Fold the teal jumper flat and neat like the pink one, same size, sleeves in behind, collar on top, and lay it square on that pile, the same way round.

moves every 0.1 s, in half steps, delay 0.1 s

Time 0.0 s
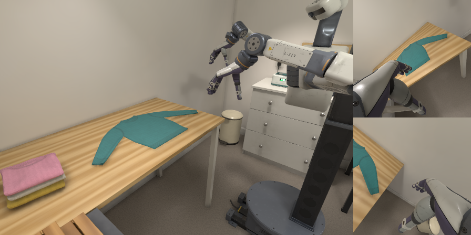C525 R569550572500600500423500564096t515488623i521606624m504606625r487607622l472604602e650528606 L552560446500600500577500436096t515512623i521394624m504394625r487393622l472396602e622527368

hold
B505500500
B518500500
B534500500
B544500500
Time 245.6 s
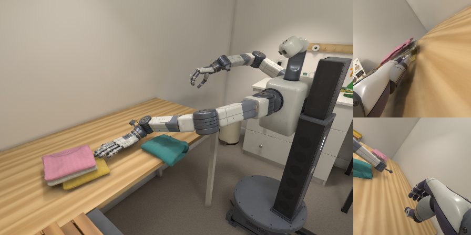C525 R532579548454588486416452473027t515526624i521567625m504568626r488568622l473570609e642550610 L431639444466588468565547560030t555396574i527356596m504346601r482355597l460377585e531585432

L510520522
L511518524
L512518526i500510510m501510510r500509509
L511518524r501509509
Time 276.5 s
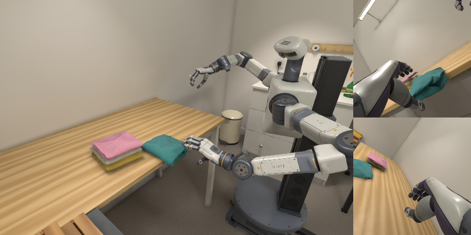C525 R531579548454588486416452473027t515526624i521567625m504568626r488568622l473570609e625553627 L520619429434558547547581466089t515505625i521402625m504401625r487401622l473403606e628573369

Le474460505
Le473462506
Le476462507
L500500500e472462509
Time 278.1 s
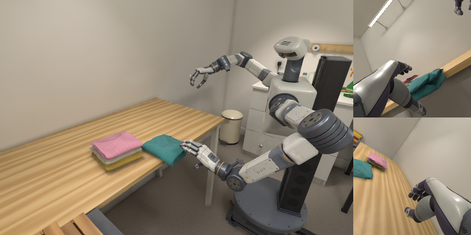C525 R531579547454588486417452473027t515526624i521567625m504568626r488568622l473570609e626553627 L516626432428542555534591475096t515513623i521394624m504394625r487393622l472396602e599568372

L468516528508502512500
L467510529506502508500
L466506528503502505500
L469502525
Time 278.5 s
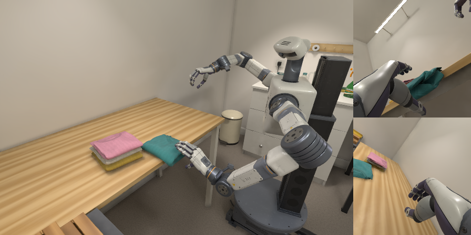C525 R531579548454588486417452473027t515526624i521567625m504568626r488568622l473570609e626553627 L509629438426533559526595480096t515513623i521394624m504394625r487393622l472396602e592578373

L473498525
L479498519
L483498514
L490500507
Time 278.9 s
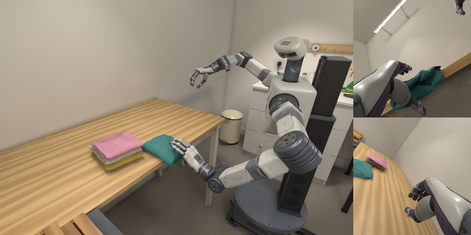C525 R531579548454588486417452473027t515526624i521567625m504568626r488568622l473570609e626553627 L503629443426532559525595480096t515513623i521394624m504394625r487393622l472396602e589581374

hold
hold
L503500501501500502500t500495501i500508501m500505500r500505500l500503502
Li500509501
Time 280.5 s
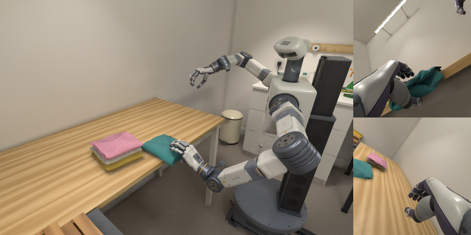C525 R531579548454588486417452473027t515526624i521567625m504568626r488568622l473570609e626553627 L503629443426531559525595481059t515491624i521420625m504415625r488410622l473417609e590581374

L503500498t500496500i500505500m500505500r500504500l500504500
Lt500496500i500505500m500505500r500504500l500506500
L502500499t500496500i500505500m500505500r500505500l500506500
L502500499t500496500i500505500m500505500r500505500l500505500
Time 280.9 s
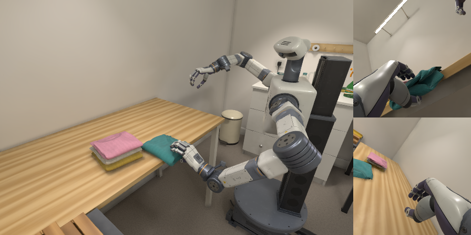C525 R531579548454588486417452473027t515526624i521567625m504568626r488568622l473570609e626553627 L504629443426531559525595481048t515487624i521426625m504421625r488416622l472424609e590581374

Lt500496500i500505500m500505500r500505500l500505500
L502500499t500496500i500505500m500505500r500505500l500505500
L501500497t500496500i500505500m500505500r500505500l500505500
L502500496t500496500i500505500m500505500r500505500l500505500
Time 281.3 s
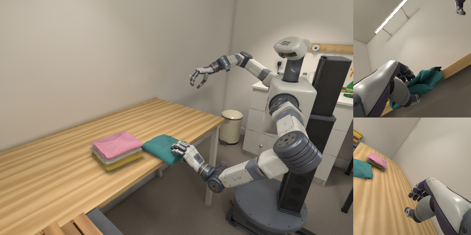C525 R531579548454588486417452473027t515526624i521567625m504568626r488568622l473570609e626553627 L504629442426531559525595481038t515482624i521432625m504427625r488422622l472430609e590580374

Lt500495500i500505500m500505500r500505500l500505500
Lt500495500i500505500m500505500r500505500l500505500
Lt500495500i500505500m500505500r500506500l500505500
Lt500495500i500506500m500505500r500506500l500505500
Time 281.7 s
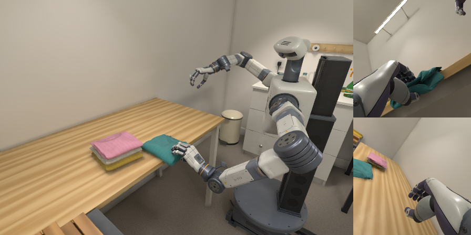C525 R531579548454588486417452473027t515526624i521567625m504568626r488568622l473570609e626553627 L504629442426531559525595480026t515477624i521438626m504433625r488428622l472437609e590580374

L502498499t500495500i500506500m500505500r500506500l500505500
Lt500495500i500507500m500505500r500506500l500505500
L502500499t500494500i500507499m500505500r500506500l500505500
Lt500494500i500508499m500505500r500506500l501505500
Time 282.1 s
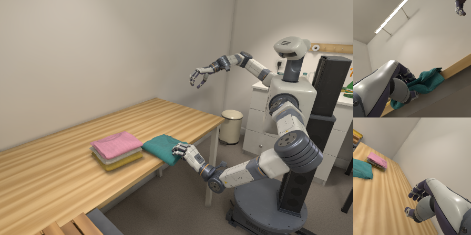C525 R531579548454588486417452473027t515526624i521567625m504568626r488568622l473570609e626553627 L505628442426531559525595481016t515472625i521443626m504439626r488436622l472443609e590580374

L502502499t500494500i500508499m500506500r500506500l501505500
L502500499t500493499i500508498m500506499r500506500l500505500
Lt500492499i499504498m500506499r500506499l500505500
Lt500494499m500507499r500506499
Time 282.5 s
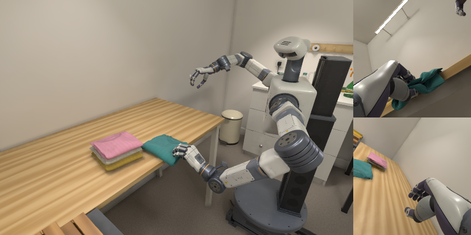C525 R531579548454588486417452473027t515526624i521567625m504568626r488568622l473570609e626553627 L505628442426531559524595481009t515469625i522446626m504444626r488443622l472449609e591580374

Lt500497499i499503499r500506499
Lt500496499m500503499r500506500
L500502500t501482495i499510497m500505497r500507500
Lt503469488i499517493m500509495
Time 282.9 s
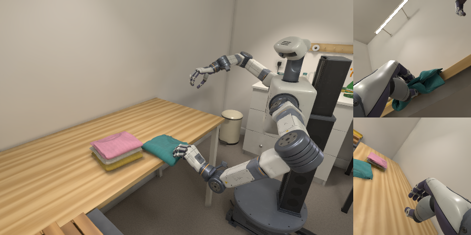C525 R531579548454588486417452473027t515526624i521567625m504568626r488568622l473570609e626553627 L505628442426531559524595481008t515468625i521445627m504445627r487448623l472451609e591580374

Lt504461482i498522490m501512494
Lm501512494r502507496
L500504500t504463482r502508496
Li496523490
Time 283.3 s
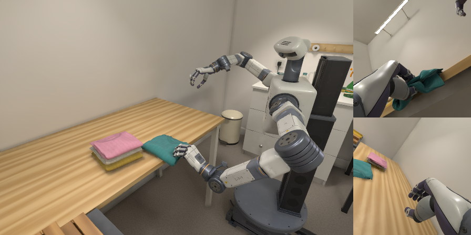C525 R531579548454588486417452473027t515526624i521567625m504568626r488568622l473570609e626553627 L505628442425531559524595481005t516465625i523445627m504446626r487450622l472451609e591579374

Li496524489m500512494r501505497
Lt503463482
Lm501512494
Lm502512494
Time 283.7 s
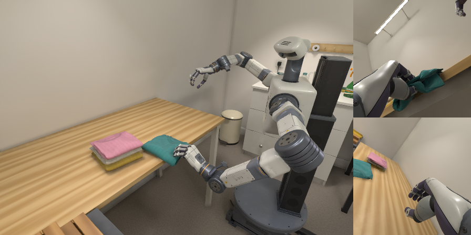C525 R531579548454588486417452473027t515526624i521567625m504568626r488568622l473570609e626553627 L505628441425531559524595481004t516464625i522444627m503446626r488451622l472451609e591579374

L499504498i497525489r501504498
hold
hold
Lt504463482
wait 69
L498496501498500497500
L498486501497500495500
L497476499494500492500
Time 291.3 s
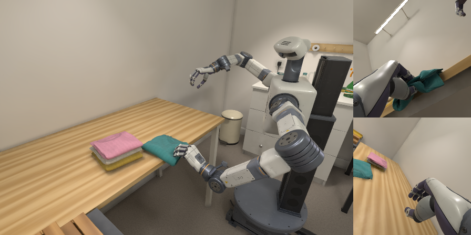C525 R531579548454588486417452473027t515526624i521567625m504568626r488568622l473570609e626553627 L505627442426532559525595480004t516464625i521444627m503447626r488451621l472451609e592578373

L497468499493500490500
L496460501493500490500
L495458503492500488500
L493458507489500488500
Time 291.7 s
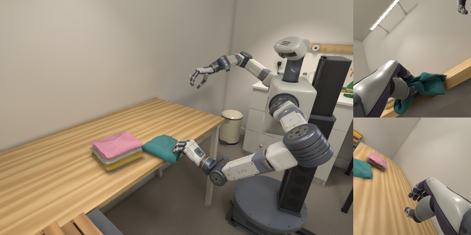C525 R531579548454588486417452473027t515526624i521567625m504568626r488568622l473570609e626553627 L504620442429540557532591475004t516464625i521445627m503447626r488452621l472451609e597571372

L491458508489500488500
L488458511491500489500
L486458512491500489500
L484460513491500487500
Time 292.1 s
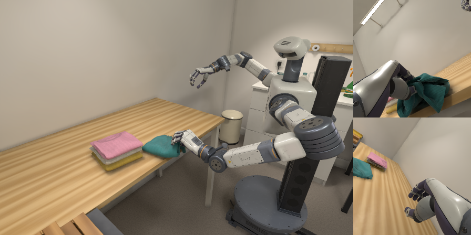C525 R531579548454588486417452473027t515526624i521567625m504568626r488568622l473570609e626553627 L502612444433551554540586468004t516464625i521445627m503447626r488452621l472451609e602566372

L484460513491500487500
L484462513491500489500t504462481
L483464514492500491500
L483468514493500493500
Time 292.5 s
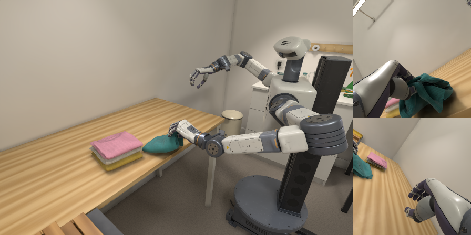C525 R531579548454588486417452473027t515526624i521567625m504568626r488568622l473570609e626553627 L499604446438560550547580462004t516464625i521445627m503447626r488452621l472451609e603564372

L483472514494500492500
L486478512496500493500
L489484509497500495500
hold
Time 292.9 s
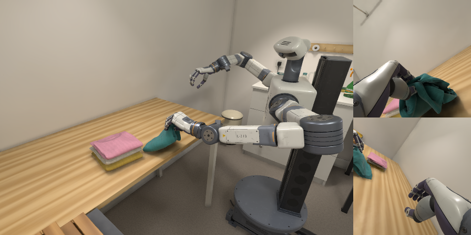C525 R531579548454588486417452473027t515526624i521567625m504568626r488568622l473570609e626553627 L496599449441566547552575459004t516464625i521445627m503447626r488453621l472451609e601565372

L498496501
hold
hold
hold
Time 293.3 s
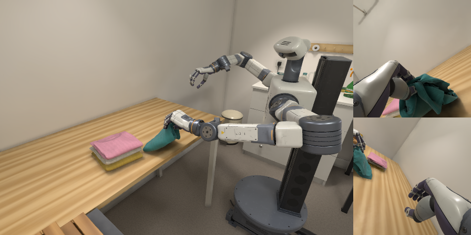C525 R531579548454588486417452473027t515526624i521567625m504568626r488568622l473570609e626553627 L495598449442566547552575459004t516464625i521445627m503447626r488453621l472451609e601565373

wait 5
L500498500
L498490504
L492482510497498499500
L488472515496498498500
L486464519498498497500e486540497
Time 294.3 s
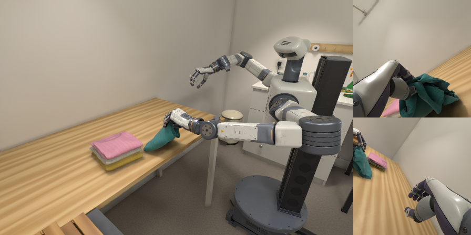C525 R531579548454588486417452473027t515526624i521567625m504568626r488568622l473570609e626553627 L494595451442567546553574459004t516464625i521445627m503447626r488453621l472451609e600566372

L483458521498498497500e479552497
L481452522496496498500
L483450521496492498500
L482444519499484498500
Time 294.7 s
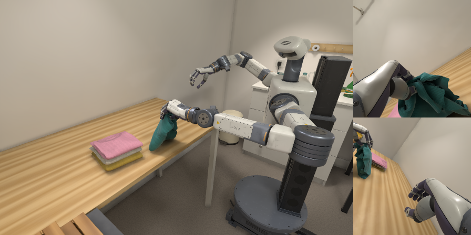C525 R531579547454588486416452473027t515526624i521567625m504568626r488568622l473570609e625553627 L490586455442569543555572458004t516464625i521445627m503447626r488453621l472451609e594576373

L482444517499480498500
L482444517499478498500
L484452515499478498500
L486462514499478498500
